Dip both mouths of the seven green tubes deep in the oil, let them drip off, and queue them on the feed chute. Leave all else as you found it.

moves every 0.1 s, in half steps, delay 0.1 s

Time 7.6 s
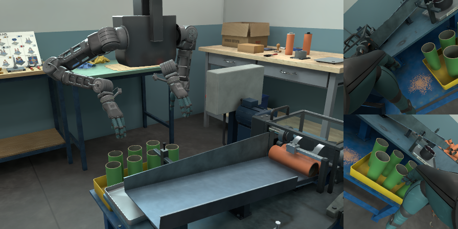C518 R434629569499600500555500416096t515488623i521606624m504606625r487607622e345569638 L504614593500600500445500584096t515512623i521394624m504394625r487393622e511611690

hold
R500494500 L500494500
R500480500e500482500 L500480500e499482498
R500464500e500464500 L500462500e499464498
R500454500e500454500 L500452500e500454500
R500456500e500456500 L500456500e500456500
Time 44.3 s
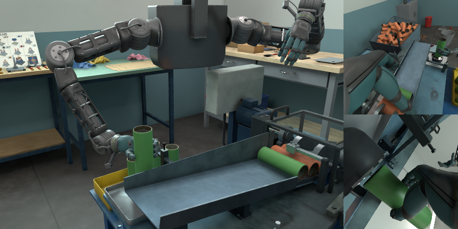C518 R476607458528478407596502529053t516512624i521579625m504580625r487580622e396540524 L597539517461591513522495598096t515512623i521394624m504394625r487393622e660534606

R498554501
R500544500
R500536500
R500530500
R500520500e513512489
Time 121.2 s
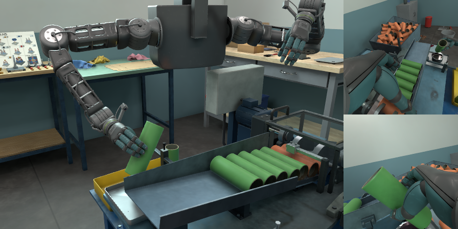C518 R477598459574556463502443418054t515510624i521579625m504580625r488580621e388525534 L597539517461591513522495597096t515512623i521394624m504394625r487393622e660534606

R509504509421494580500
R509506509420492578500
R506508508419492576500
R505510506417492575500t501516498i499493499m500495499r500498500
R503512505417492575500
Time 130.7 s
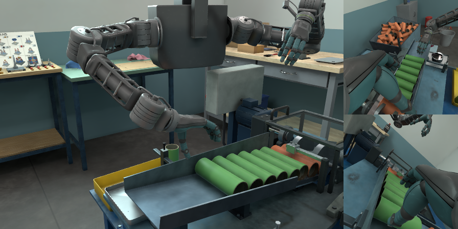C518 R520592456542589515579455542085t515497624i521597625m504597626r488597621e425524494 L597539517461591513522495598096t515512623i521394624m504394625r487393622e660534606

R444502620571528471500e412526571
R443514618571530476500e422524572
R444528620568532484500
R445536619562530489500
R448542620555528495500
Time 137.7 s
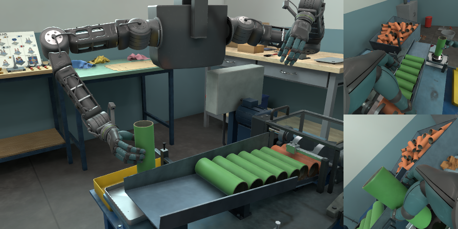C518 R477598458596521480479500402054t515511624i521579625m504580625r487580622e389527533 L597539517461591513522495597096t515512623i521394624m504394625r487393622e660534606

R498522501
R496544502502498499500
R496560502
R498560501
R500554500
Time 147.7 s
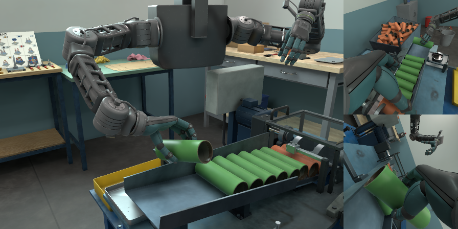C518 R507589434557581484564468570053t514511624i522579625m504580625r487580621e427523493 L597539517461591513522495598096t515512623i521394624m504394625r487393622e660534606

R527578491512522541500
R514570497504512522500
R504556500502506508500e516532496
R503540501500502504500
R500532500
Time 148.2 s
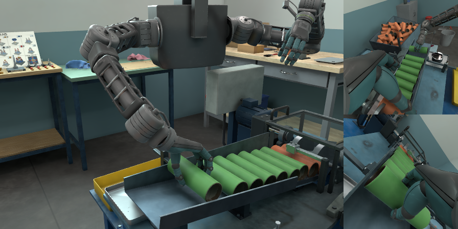C518 R514608431525596487582486556053t514511624i521579625m504580625r487580621e442525488 L597539517461591513522495597096t515512623i521394624m504394625r487393622e660534606

R502528499
R500518500
Rt502515498
hold
hold
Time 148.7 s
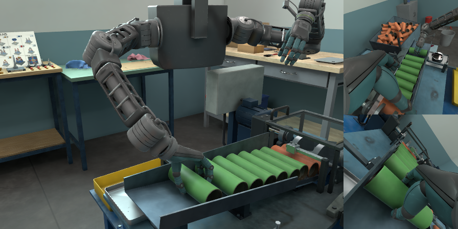C518 R514613431524596487582487556053t514512624i521579625m504580625r487581621e443527487 L597539517461591513522495598096t515512623i521394624m504394625r487393622e660534606

Rt501507500i500496500m500498500r500499500
R498502501t500500501i500499500m500499500r500499500
R498498501t500498500i500502500m500502500r500502500
R498492501t500496500i500504500m500504500r500505500
R498470501t500491500i500512500m500511500r500511500
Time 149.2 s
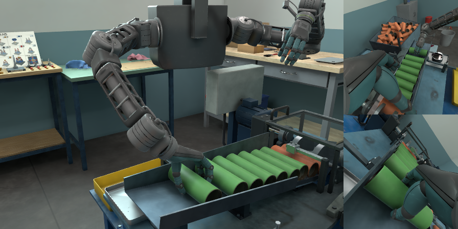C518 R514612431524596487582487556057t514509625i521580625m504581626r487582621e443527487 L597539517461591513522495597096t515512623i521394624m504394625r487393622e660534606

R498444501t501485500i500516500m500515500r500514500
R491420504t501490500i500512500
R485406510502502499500m500506500r500506500
R479400517
R473402522t500501500
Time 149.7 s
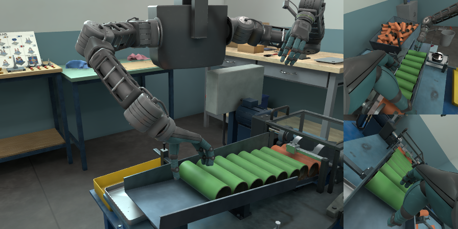C518 R512597432524596487582487556085t515497625i521596625m504597626r487596621e436518489 L597539517461591513522495598096t515512623i521394624m504394625r487393622e660534606

R465408529
R459412534e436470537
R453416537
R451422540
R455438536
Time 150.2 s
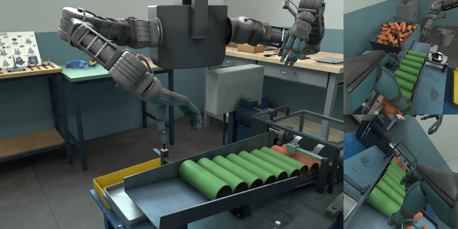C518 R501571441524596487582487555084t515498625i521596625m504597626r487597621e417507500 L597539517461591513522495598096t515512623i521394624m504394625r487393622e660534606

R465458529
R481478516
hold
hold
hold
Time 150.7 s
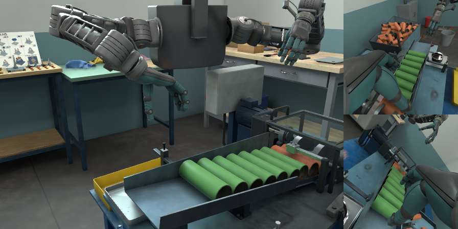C518 R495563446524596487582487556084t515498625i521596625m504597626r487597621e411506505 L597539517461591513522495598096t515512623i521394624m504394625r487393622e660534606

hold
hold
hold
hold
hold
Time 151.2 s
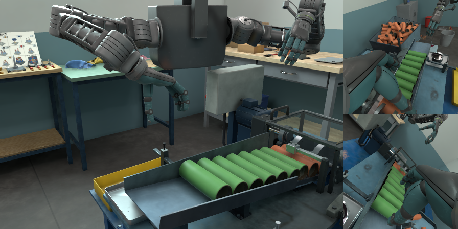C518 R495563446524596487582487556084t515498625i521596625m504597626r487597621e412506505 L597539517461591513522495597096t515512623i521394624m504394625r487393622e660534606

hold
hold
hold
hold
hold
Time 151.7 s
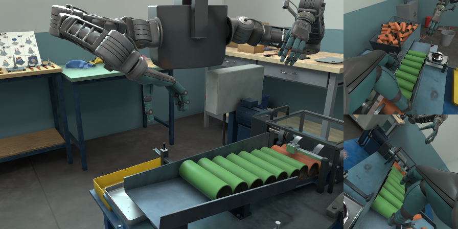C518 R495563446524596487582487556084t515498625i521596625m504597626r487597621e412506505 L597539517461591513522495597096t515512623i521394624m504394625r487393622e660534606

hold
hold
hold
hold
hold
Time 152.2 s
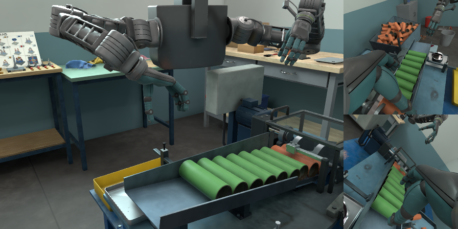C518 R495563446524596487582487556084t515498625i521596625m504597626r487597621e412506505 L597539517461591513522495597096t515512623i521394624m504394625r487393622e660534606

done
